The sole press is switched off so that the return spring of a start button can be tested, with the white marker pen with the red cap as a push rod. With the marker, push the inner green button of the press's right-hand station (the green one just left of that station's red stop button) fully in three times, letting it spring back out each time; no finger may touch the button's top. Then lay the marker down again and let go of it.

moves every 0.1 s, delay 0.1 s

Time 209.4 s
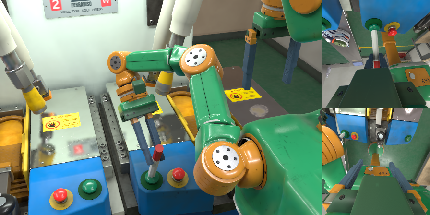C533 R554594411500600499596500528080e600554405 L497638404532576444589495544017e522583412

L502498498
L501503499
L501507501
L501508502
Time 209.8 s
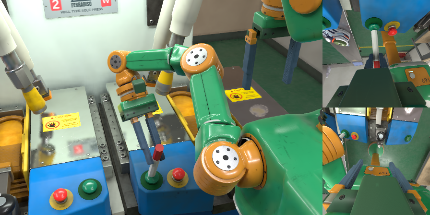C533 R554593411500600500596500528080e600554405 L497639404532576443589495544017e522584412

L500506501
L501504500
L501503500
hold
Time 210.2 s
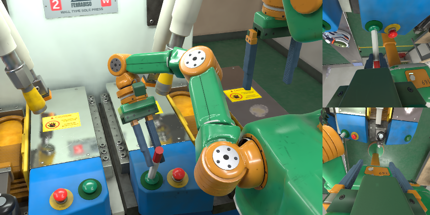C533 R554593411500600500596500528080e600554405 L497640405532576443589495544017e521585412

hold
L501499499
L501496498
L501493497
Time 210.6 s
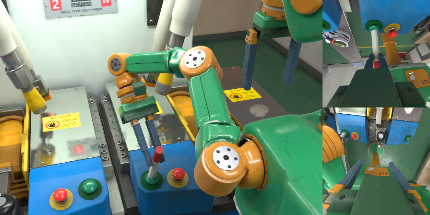C533 R554594411500600500596500528080e600554405 L497640405533576443589495544017e521585412

L501492497
hold
L502499498
L502503499
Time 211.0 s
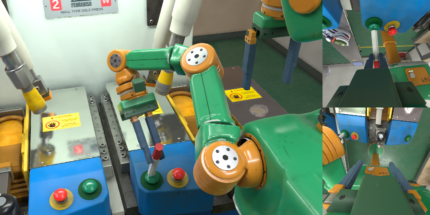C533 R554594411500600500596500528080e600554405 L497638404532576443589495544017e522584412

L501507501
L500508502
L501506501
L501504501
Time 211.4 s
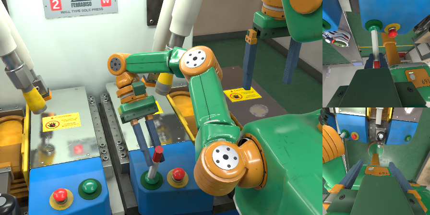C533 R554593411500600500596500528080e600554405 L497640405533575443589495544017e521585412

L501503500
hold
hold
L501493498e500493497
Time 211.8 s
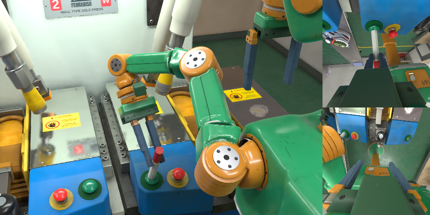C533 R554593411500600500596500528080e600554405 L497640405532576443589495544017e521586412

L497485495502501500500
L482486497509502501500
L466493500516504502500
L456502505522506503500
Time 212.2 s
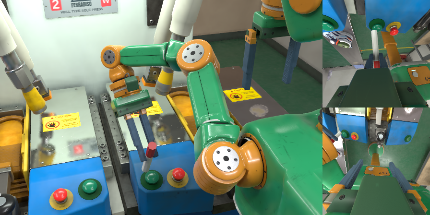C533 R554594411500600499596500528080e600554405 L492636405531581450590491542017e519581410

L452508509525507505500
L450510511526508507500e473488484
L450510513525508508500e471490482
L449510514525508509500
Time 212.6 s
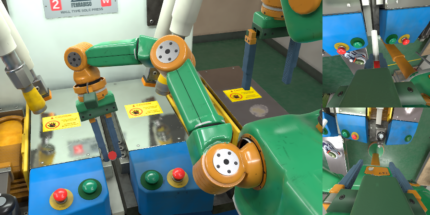C533 R553593411500600500596500528080e600554405 L470639408522596480595484528017e507576404

L449510514525508510500
L449511514524507511500
L450511515524507512500
L452512514523507513500
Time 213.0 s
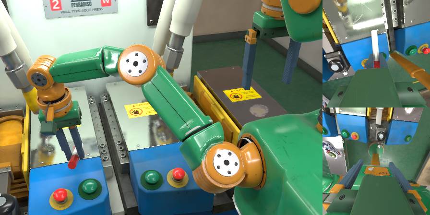C533 R553593411500600499596500528080e601554405 L447644414510599514599489511017e493576396

L457513513521506512500
L468514509516504510500
L480514505509502507500
L491513502504501504500
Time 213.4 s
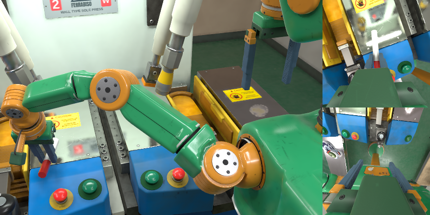C533 R553593411500600500596500528080e601554405 L430651419498592540600502501017e481584387

L497511500
L501508499
L502506498
hold
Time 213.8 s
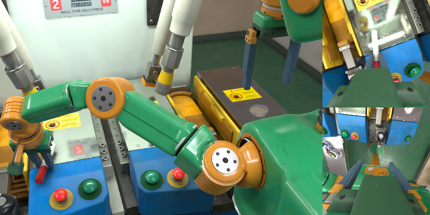C533 R554593411500600500596500528080e601554405 L428656419496591541600504501017e480586386

L501501499
hold
hold
hold
hold
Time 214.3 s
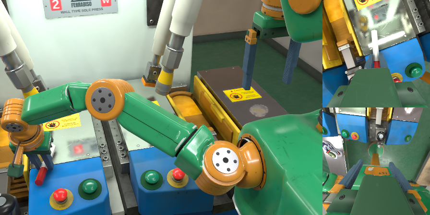C533 R554593411500600500596500528080e601554405 L428656419496591541600504501017e479587386

L502500499500500500511
hold
hold
hold
